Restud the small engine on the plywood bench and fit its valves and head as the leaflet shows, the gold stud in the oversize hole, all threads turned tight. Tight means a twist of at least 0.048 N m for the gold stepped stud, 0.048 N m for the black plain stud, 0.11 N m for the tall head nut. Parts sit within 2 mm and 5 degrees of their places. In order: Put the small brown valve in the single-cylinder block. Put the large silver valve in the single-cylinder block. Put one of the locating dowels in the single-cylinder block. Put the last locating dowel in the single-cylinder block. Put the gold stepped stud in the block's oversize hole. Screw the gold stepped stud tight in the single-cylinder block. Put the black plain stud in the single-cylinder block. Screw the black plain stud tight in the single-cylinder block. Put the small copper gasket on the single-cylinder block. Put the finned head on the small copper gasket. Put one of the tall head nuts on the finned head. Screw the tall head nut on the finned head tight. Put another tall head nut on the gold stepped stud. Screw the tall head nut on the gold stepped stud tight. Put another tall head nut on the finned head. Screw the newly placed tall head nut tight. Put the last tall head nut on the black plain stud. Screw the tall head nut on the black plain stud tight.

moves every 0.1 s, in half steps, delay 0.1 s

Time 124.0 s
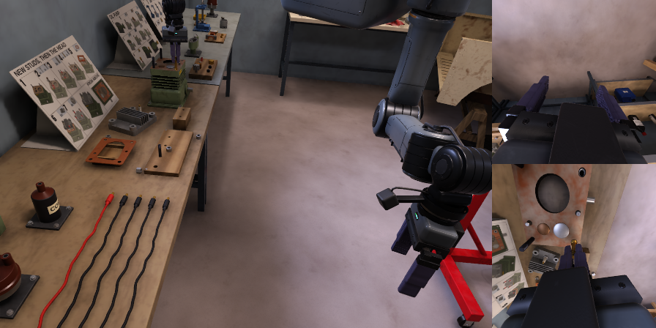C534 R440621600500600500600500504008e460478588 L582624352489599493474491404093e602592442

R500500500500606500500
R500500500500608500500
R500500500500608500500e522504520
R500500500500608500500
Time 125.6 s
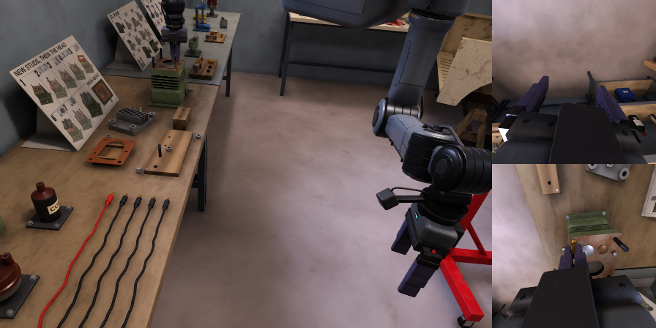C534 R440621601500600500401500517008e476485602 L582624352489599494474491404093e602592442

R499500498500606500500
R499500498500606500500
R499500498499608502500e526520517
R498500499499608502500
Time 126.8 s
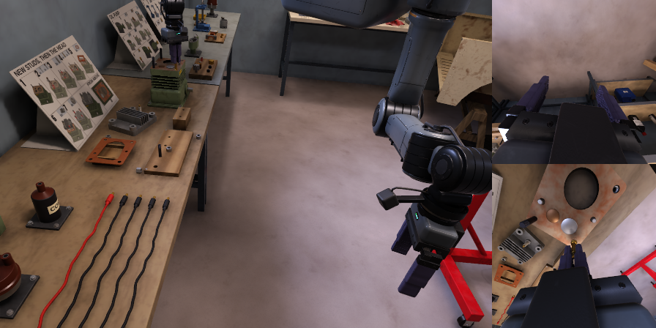C534 R440621600500600500576500565008e490497610 L583624352489599494474491404093e602592442

hold
R502500501500500500500
R502500501500492500500
R500500500500452500500
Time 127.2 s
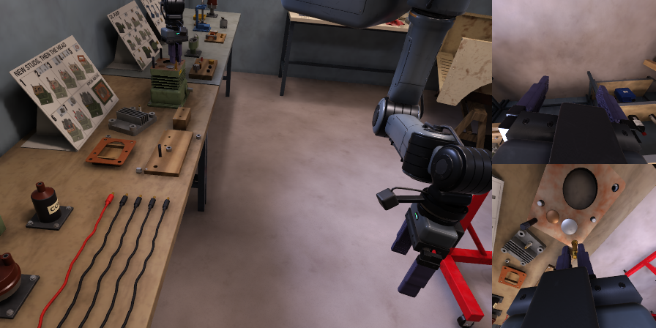C534 R440621600500600500575500566016e490496610 L583624352489599494474491404093e602592442

R500500500500408500500
R500500500500392500500e476476488
R500500500500388500500
R500500500500388500500
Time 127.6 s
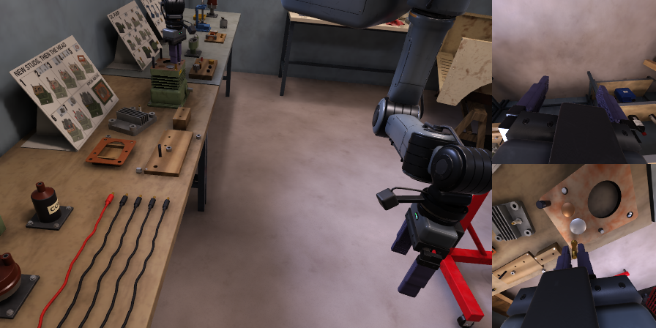C534 R440621600500600500517500599016e484491607 L583624352489599494474491404093e602592442

R498498499500388500500e480484489
R500500500500388500500
R500500500500388500500
R500500500500388500500
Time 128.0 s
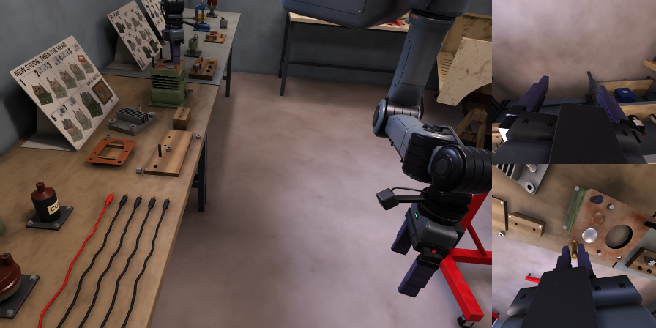C534 R440621600500600500435501576016e479487604 L583624352489599493474491404093e602592442

R500500500500388500500
R500500500500386500500
R500500500500388500500e483488487
R499500502500388500500
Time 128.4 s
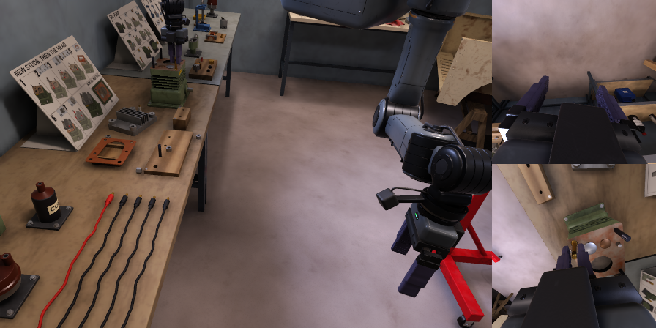C534 R440621600501600500400501499016e474484600 L583624352489599493474491404093e602592442

R500500500500388500500
R500500500500388500500
R500500500500388500500
R500500500498388499500e487492488
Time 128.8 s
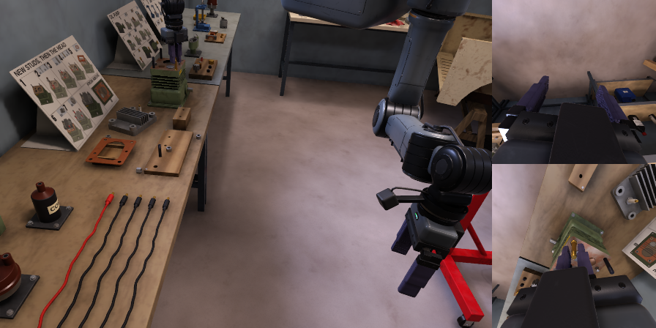C534 R440621600500600501436501423016e469481596 L583624352489599493474491404093e602592442

R500500500498388499500
R500500500499388502500
R500500500499388502500
R500500500500388500500
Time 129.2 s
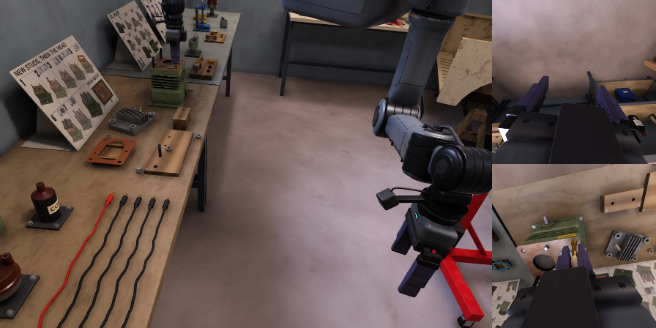C534 R440621600500600500518500402016e465480593 L583624352489599494474491404093e602592442

R500500500500388500500
R500500500500388500500e489496489
R500500500500394500484
R500500500500436500500
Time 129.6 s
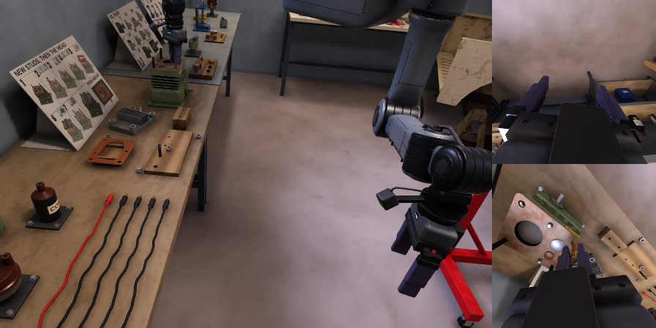C534 R440621600500600500586500450016e462479590 L583624352489599494474491404093e602592442

R500500500500480500500
R500500500
R500500500500500500500
hold
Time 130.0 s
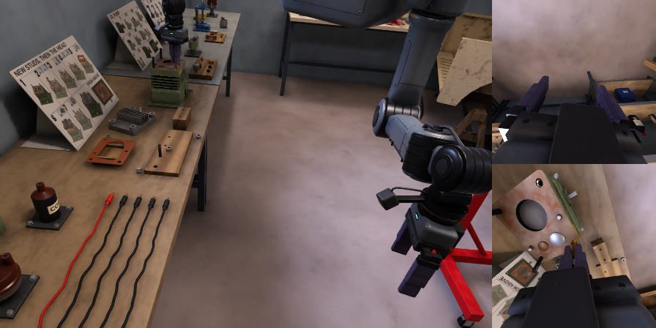C534 R440621600500600500594500467008e461479589 L583624352489599493474491404093e602592442

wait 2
R500500500500550500500
R500500500500598500500
R500500500500612500500
R500500500500614500500
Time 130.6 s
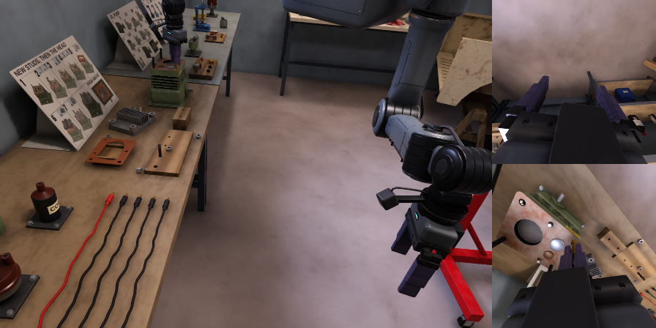C534 R440621600500600500559500419008e463480591 L583624352489599494474491404093e602592442

R500500500500614500500e522506520
R500500500500616500500
R500500500500616500500
R500500500500614500500
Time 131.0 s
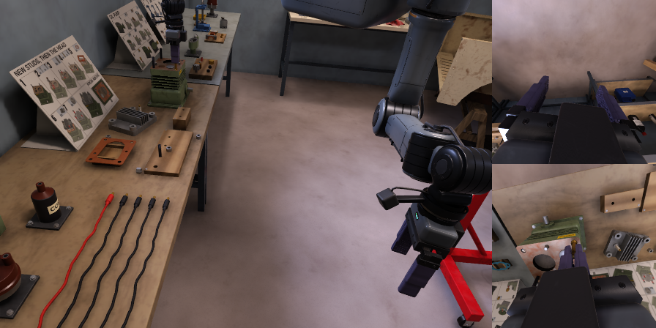C534 R440621600500600500474500403008e468481595 L583624352489599494474491404093e602592442

R500500500500614500500
R500500500500614500500e524510519
R500500500500614500500
R501500498500616500500
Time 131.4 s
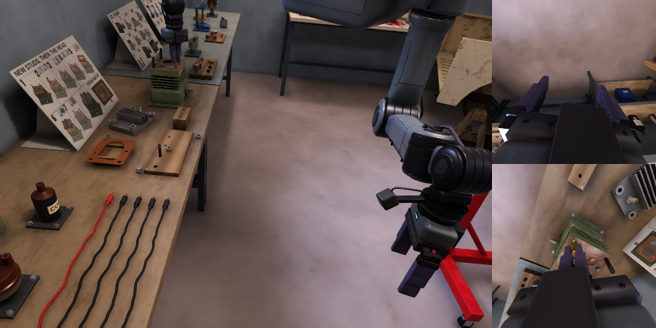C534 R440621600500600500409500459008e472483599 L583624352489599494474491404093e602592442

R501500498500616500500
R501500498500614500500e526516519
R500500500500614500500
R500500500500614500500
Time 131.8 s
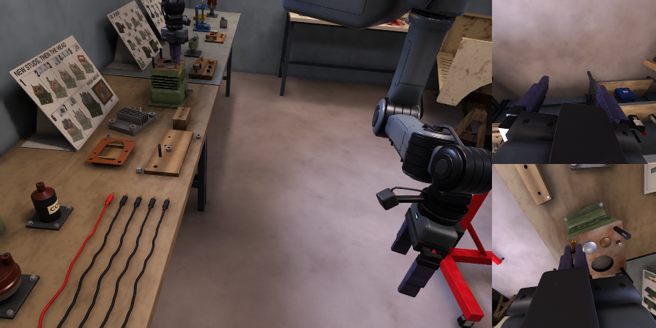C534 R440622600500600500411500545008e477486603 L583624352489599493474491404093e602592442

R498500499500614500500
R498500499500614500500
R498500499500616500500e528524518
R498500499500616500500
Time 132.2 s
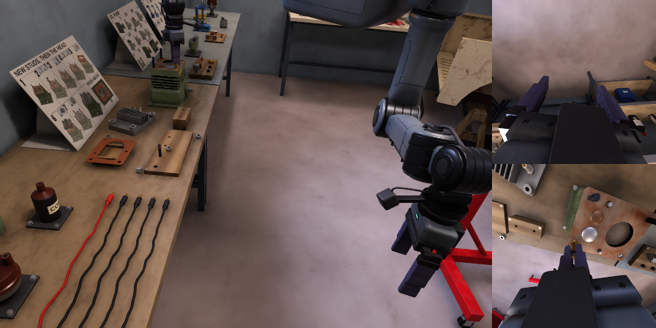C534 R440622600500600500479500598008e483490606 L583624352489599493474491404093e602592442

R498500499499614502500
R498500499499614502500
R498500499500614500500
R498500499500606500510e529530514
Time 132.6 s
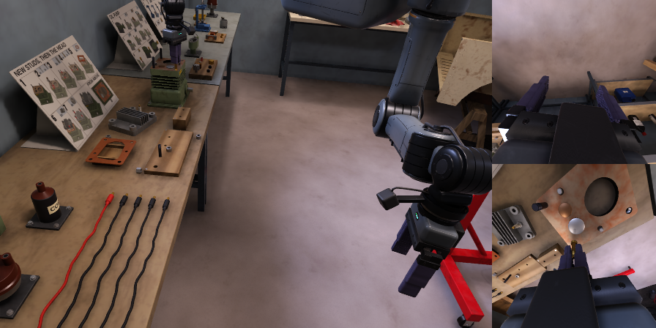C534 R440622600500600500562500578008e488495609 L583624352489599493474491404093e602592442

R498500499499566502508
hold
R498500499500502500500
hold
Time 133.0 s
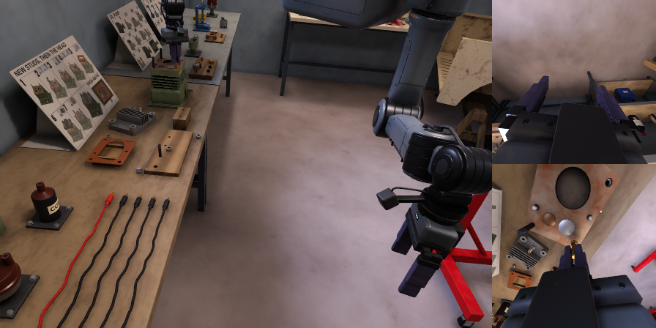C534 R440622600500600500582500557017e490498610 L583624352489599493474491404093e602592442

hold
R502500501500492500500
R502500501500452500500
R500500500500408500500
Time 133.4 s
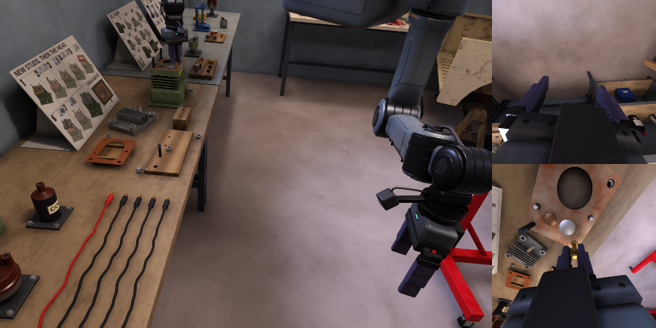C534 R440622600500600500572500569016e489497610 L583624352489599494474491404093e602592442

R500498500500390500500
R500498500500388500500
R500500500500388500500
R498500499500388500500
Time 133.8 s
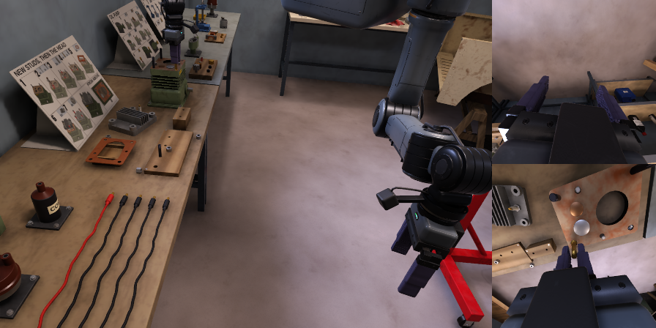C534 R440622600500600500495500600016e483491607 L583624352489599494474491404093e602592442

R500500500500388500500e482484489
R500500500500388500500
R500500500500388500500
R500500500500388500500
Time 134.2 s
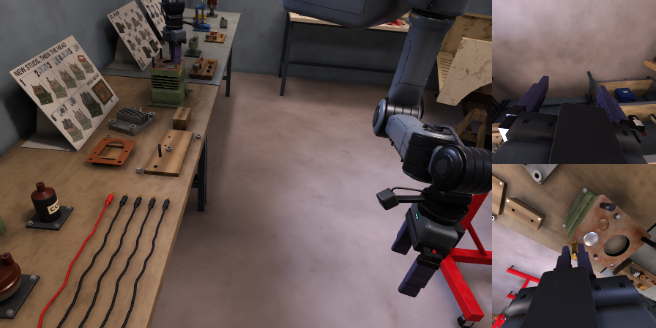C534 R440622600500600500420500560016e478487603 L583624352489599493474491404093e602592442

R500500500500388500500
R502500501500388500500
R500500500500386500500e483490487
R500500500500386500500
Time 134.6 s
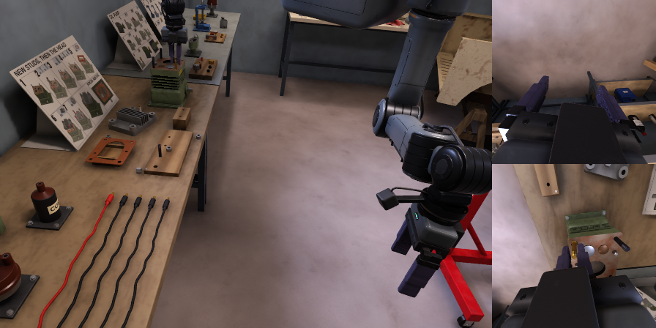C534 R440622600500600500403500477016e473484600 L583624352489599494474491404093e602592442

R500500500500388500500
R500500500500388500500
R500500500500388500500
R500500500500388500500e487494488
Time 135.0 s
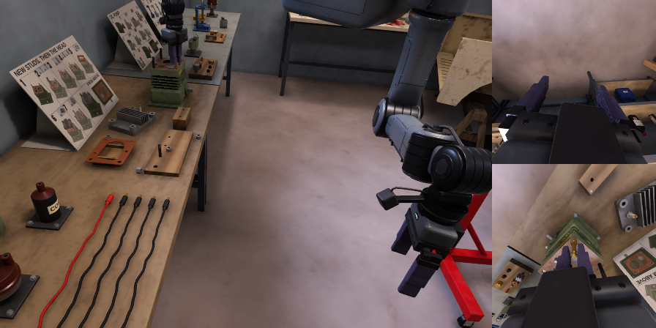C534 R440622600500600500455500411016e468481596 L583624352489599494474491404093e602592442

R500500500500388500500
R500500500500388500500
R500500500500388500500
R500500500500388500500
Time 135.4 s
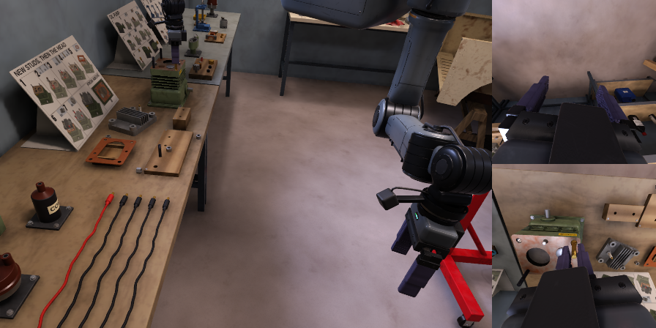C534 R440622600500600501539501408016e464480592 L582624352489599493474491404093e602592442

R500500500500388500500
R500500500500396500484e489498489
R500500500500436500500
R500500500500478500500
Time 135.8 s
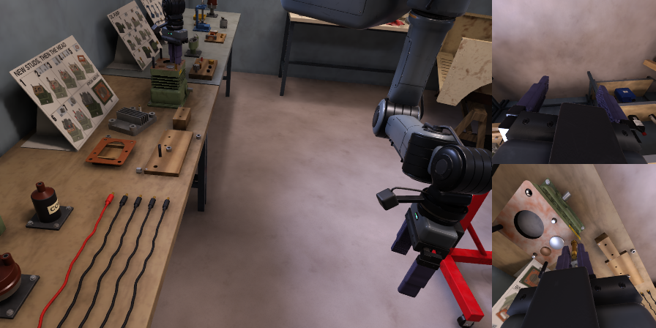C534 R440622600500600501590501456016e462479590 L583624352489599494474491404093e602592442

hold
hold
hold
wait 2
R500500500500548500500
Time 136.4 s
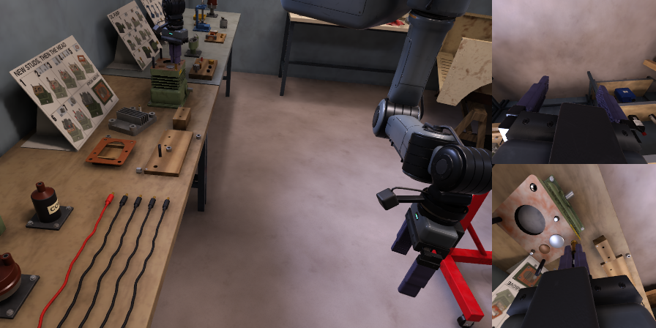C534 R440622600500600500590501457008e462479590 L583624352489599493474491404093e602592442

R500500500500596500500
R500500500500610500500
R500500500500610500500
R500500500500610500500e522506520
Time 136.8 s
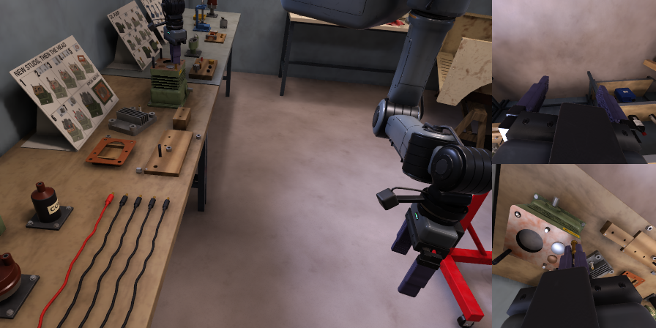C534 R440622600500600501543500410008e464480592 L583624352489599494474491404093e602592442

R500500500500612500500
R500500500500612500500
R500500500500610500500
R500500500500610500500
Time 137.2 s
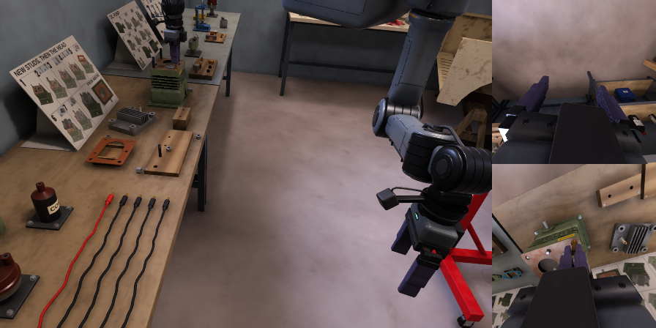C534 R440622600501600500459500409008e469482596 L582624352489599494474491404093e602592442

R500500500500610500500e522510518
R501500498500612500500
R501500498500612500500
R501500498500610500500
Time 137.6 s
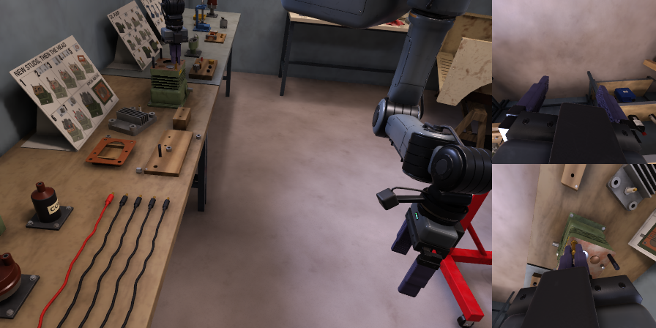C534 R440622600500600500404500472008e473484600 L583624352489599494474491404093e602592442

R501500498500610500500e523514516
R501500498500612500500
R499500498500612500500
R498500499500610500500
